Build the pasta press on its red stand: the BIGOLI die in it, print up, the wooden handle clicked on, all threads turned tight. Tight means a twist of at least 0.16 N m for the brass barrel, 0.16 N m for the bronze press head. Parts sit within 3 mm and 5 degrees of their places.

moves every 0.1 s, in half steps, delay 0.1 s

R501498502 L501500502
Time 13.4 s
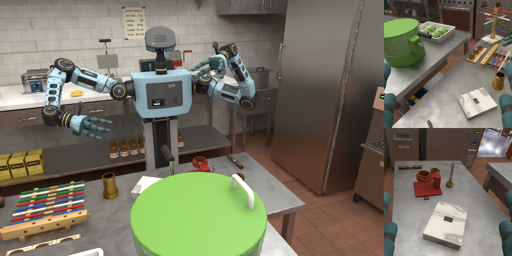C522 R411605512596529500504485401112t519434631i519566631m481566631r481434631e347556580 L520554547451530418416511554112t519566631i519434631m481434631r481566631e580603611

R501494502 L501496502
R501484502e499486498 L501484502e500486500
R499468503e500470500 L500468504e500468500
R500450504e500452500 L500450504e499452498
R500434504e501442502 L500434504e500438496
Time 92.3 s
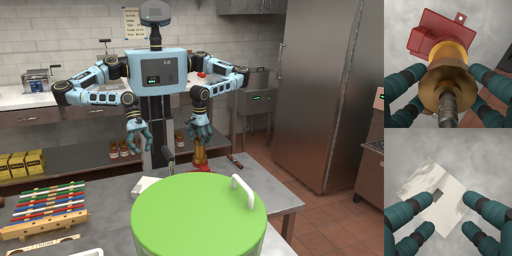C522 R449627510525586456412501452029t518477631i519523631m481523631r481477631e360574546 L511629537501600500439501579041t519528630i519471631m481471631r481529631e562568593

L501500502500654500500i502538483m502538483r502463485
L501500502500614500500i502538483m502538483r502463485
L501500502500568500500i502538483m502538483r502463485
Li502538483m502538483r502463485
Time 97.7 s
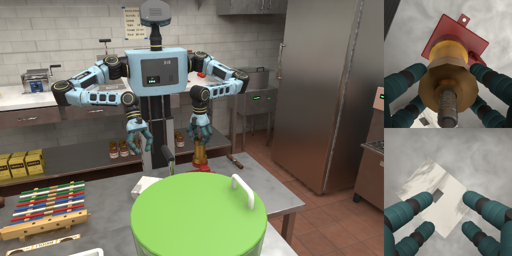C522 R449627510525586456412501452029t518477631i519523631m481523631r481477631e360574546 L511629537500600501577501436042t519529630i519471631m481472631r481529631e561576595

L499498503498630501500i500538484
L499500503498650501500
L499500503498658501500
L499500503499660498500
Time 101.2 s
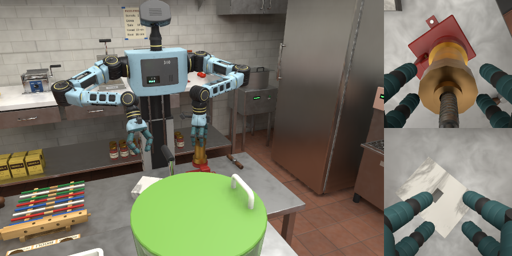C522 R449627510525586456412501452029t518477631i519523631m481523631r481477631e360574546 L510630537500600500523500597062t518539631i519461631m481460631r481540631e563566593

hold
L501498502500492500500
L501500502500452500500
L501500502500406500500e499498498
L501500502500368500500
L499498503500348500500
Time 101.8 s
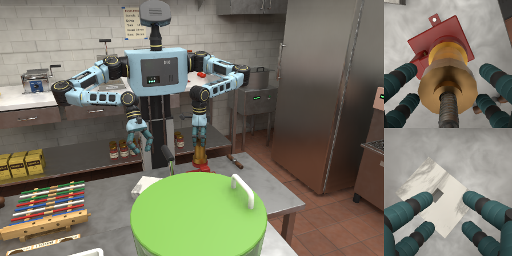C522 R449627510525586456412501452029t518477631i519523631m481523631r481477631e360574546 L511630537500600500504500600062t518539631i519461631m481460631r481540631e563567593

L499498503500342500500
L499498503500338500500
L501498502500338500500
L501500502500338500500
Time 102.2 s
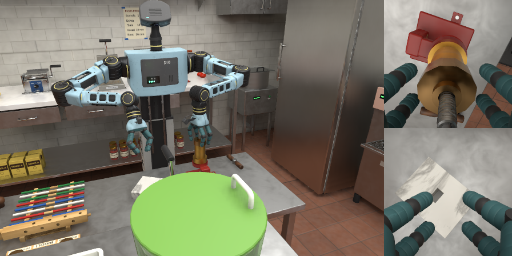C522 R449627510525586456412501452029t518477631i519523631m481523631r481477631e360574546 L510630537500600500431500572062t518539631i519461631m481460631r481540631e562567593

L501500502500338500500
L499500503500338500500
L499500503500338500500
L499500503500338500500
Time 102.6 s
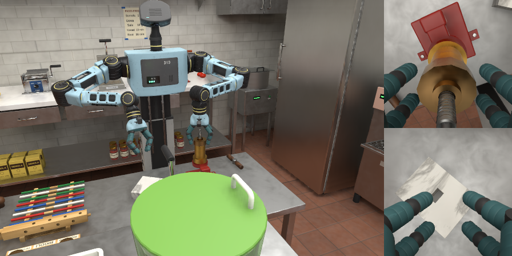C522 R449627510525586456412501452029t518477631i519523631m481523631r481477631e360574546 L511630537500600500400500494062t518539631i519461631m481460631r481540631e562570593

L501498502499338498500
L500500504499336498500
L499498503500336500500
L499498503500338500500
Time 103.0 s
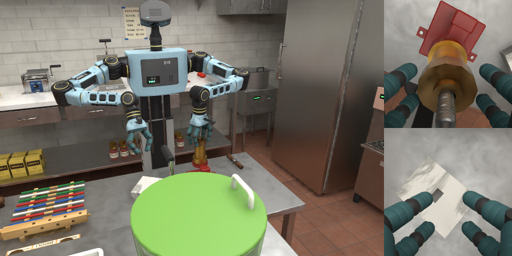C522 R449627510525586456412501452029t518477631i519523631m481523631r481477631e360574546 L511630537500600500439500421062t518539631i519461631m481460631r481540631e562572594

L501500502500338500500
L501500502500338500500
L501500502500338500500
L501498502500338500500
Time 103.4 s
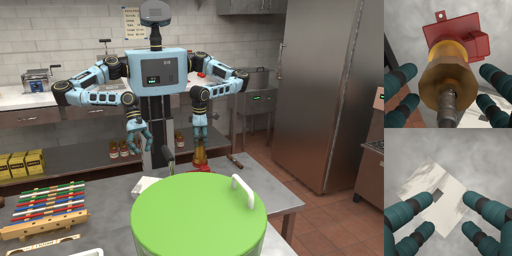C522 R449627510525586456412501452029t518477631i519523631m481523631r481477631e360574546 L510630537500600500520500402062t518539631i519461631m481460631r481540631e562574594

L499498503500338500500
L499500503500344500500
L499500503500384500500
hold
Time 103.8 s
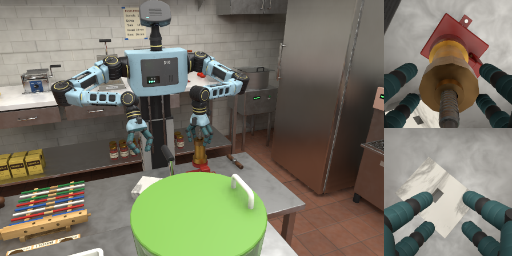C522 R449627510525586456412501452029t518477631i519523631m481523631r481477631e360574546 L510630537500600500587500451062t518539631i519461631m481460631r481540631e561577595

hold
L501498502
hold
hold
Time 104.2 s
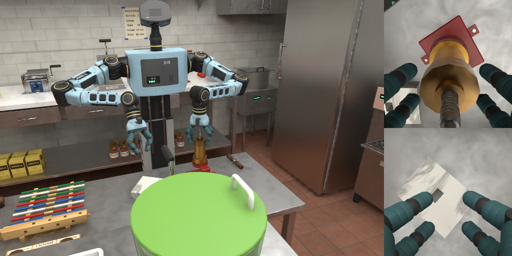C522 R449627510525586456412501452029t518477631i519523631m481523631r481477631e360574546 L510630537500600500598500479062t518539631i519461631m481460631r481540631e561579595

hold
hold
hold
L502500504
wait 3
Lt500495500i500505500m500505500r500495500
hold
Lt500495500i500505500m500505500r500495500
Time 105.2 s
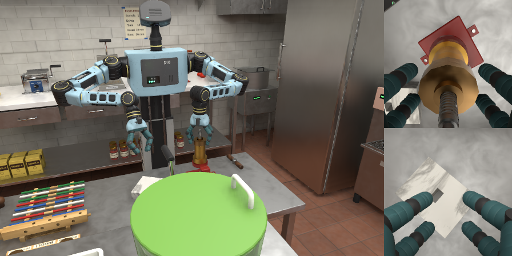C522 R449627510525586456412501452029t518477631i519523631m481523631r481477631e360574546 L511630537500600500598500479058t518537631i519463631m481462631r481538631e561578595

Lt500495500i500505500m500505500r500495500
Lt500495500i500505500m500505500r500495500
Lt500495500i500505500m500505500r500495500
L499498503t500498500i500505500m500505500r500495500
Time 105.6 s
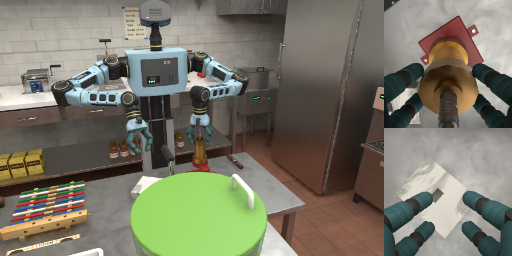C522 R449627510525586456412501452029t518477631i519523631m481523631r481477631e360574546 L511630537500600500598500479047t518532631i519468631m481468631r481533631e561578595

Lt500500499i500500501m500501500r500501500
Lt500490497i500514497m500514497r500486497
Lt500479494i500529491m500528491r500471491
L499498503500506500500t500472491i500539483m500539484r500460483
L499498503500544500500t500474491m500537484e504486498
L499498503500588500500m500537484r500462484
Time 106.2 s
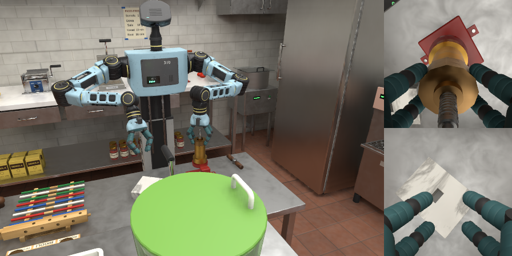C522 R449627510525586456412501452029t518477631i519523631m481523631r481477631e360574546 L511630537500600500597500477041t519528630i519472631m481471631r481530631e561579595

L499498503500624500500
L499498503500642500500
L499498503500648500500
L499498503500652500500
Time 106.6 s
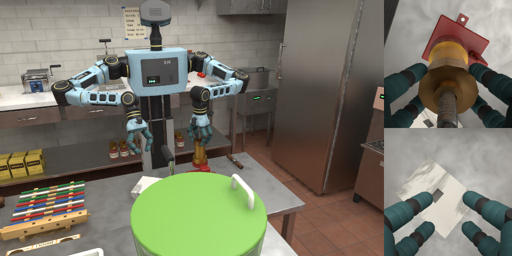C522 R449627510525586456412500452029t518477631i519523631m481523631r481477631e360574546 L511630537500600501566501425040t519528630i519472631m481471631r481529631e561576595

L499498503500652500500
L499498503497652499500
L497498504498652501500
L497498504498652501500
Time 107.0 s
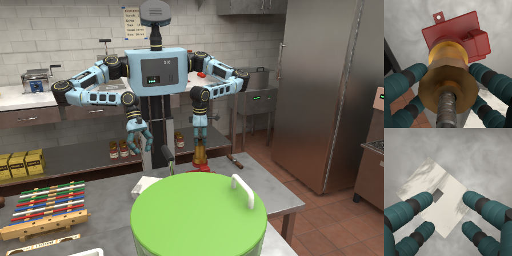C522 R449627510525586456412501452029t518477631i519523631m481523631r481477631e360574546 L511630537500600500492500400040t519528630i519472631m481471631r481529631e562574594

L497498504500654500500
L497498504500652500500
L497498504500652500500
L497498504498652501500
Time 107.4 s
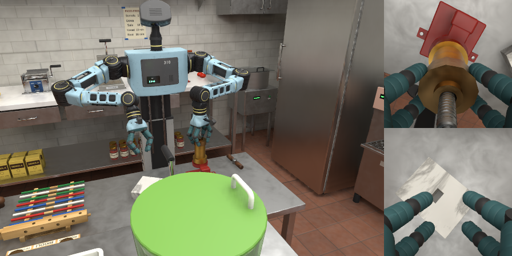C522 R449627510525586456412501452029t518477631i519523631m481523631r481477631e360574546 L511630537500600501423501437040t520528630i519471631m481471631r481529631e562572594

L498498505498652501500
L500498504498654501500
L500498504500654500500
L500498504500652500500
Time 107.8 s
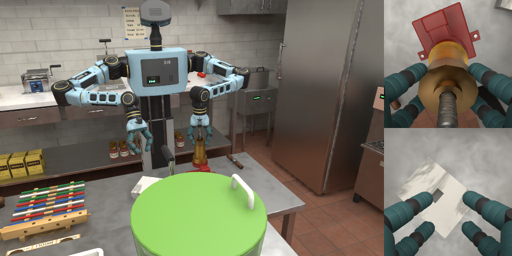C522 R449627510525586456412501452029t518477631i519523631m481523631r481477631e360574546 L511630537500600500401500512040t520528630i519471631m481471631r481529631e562570594

L500498504500652500500
L500498504500648500500
L499498503500632500500
L499498503500608500500
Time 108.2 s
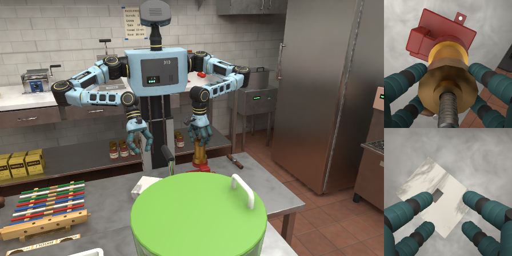C522 R449627510525586456412501452029t518477631i519523631m481523631r481477631e360574546 L511630537500600500439501580040t520528630i519471631m481471631r481529631e563568593

L499498503501572502500
Lt499477493i501538483m501537484r501463485
hold
L500498504500508500500i501538483m501537484r501463485
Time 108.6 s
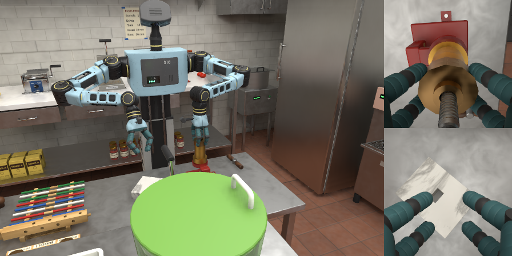C522 R449627510525586456412501452029t518477631i519523631m481523631r481477631e360574546 L511630537500600500474500596040t520528630i519471631m481471631r481529631e563567593

Li501537483m501537484r501463485
Li501538483m501537484r501463485
Li501538483m501537484r501463485
Lt499482495i501530489m501529490r501471490
Lt499494499i500511498m500510498r500490498
Lt500501500i500499500m500499500r500501500
Lt500503500i500497500m500497500r500503500
L499498503t500505500i500496500m500496500r500505500
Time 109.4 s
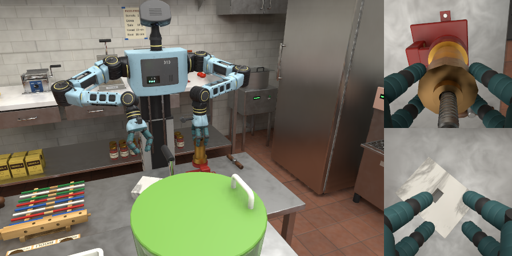C522 R449627510525586456412501452029t518477631i519523631m481523631r481477631e360574546 L511630537500600500475500597043t520529630i519469631m481470631r481530631e563567593

Lt499509500i500493500m500492500r500508500
L499498503500500500500t499508501i500492500m500492500
Lt499505501i500495500m500494500r500504500
Li500498500m500498500
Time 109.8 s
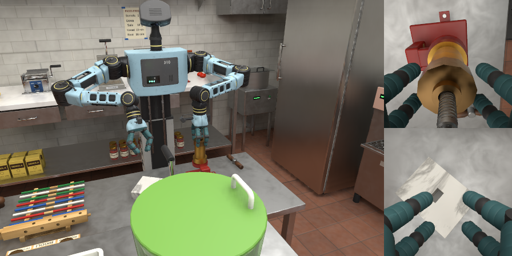C522 R449627510525586456412501452029t518477631i519523631m481523631r481477631e360574546 L511630537500600500476500597057t519537631i519463631m481463631r481537631e563567593

Li500501500
Li500501500m500501500
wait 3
L501494502
L501468502
L501436502
L501402502
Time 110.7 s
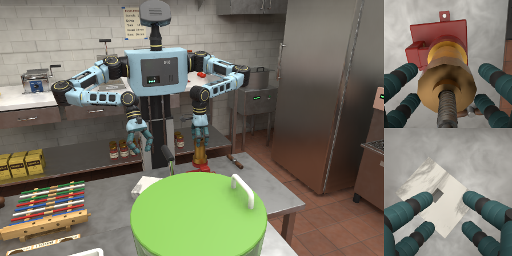C522 R449627510525586456412501452029t518477631i519523631m481523631r481477631e360574546 L511629537500600500476500597061t519539631i519462631m481461631r481538631e563567593

L506384508497494499500
L531380527485468501500
L565390548472438503500e563454585
L596418570469406505500e579466624
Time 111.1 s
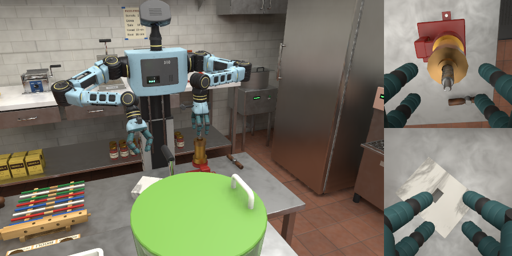C522 R449627510525586456412501452029t518477631i519523631m481523631r481477631e360574546 L512614538500600498472502596061t519539631i519462631m481462631r481538631e565561595

L617450584474384506500e574478642
L623490588487372509500
L623524588497368513500
L617562580507372514500
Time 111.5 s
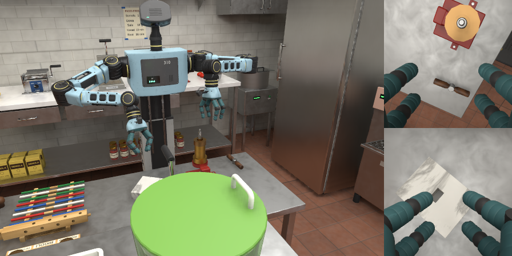C522 R449627510525586456412501452029t518477631i519523631m481523631r481477631e360574546 L527603549503599483427513567061t519539631i519462631m481462631r481538631e576556615

L608594575512380514500
L593620565513394512500
L578636557511408508500
L564650546510426506500
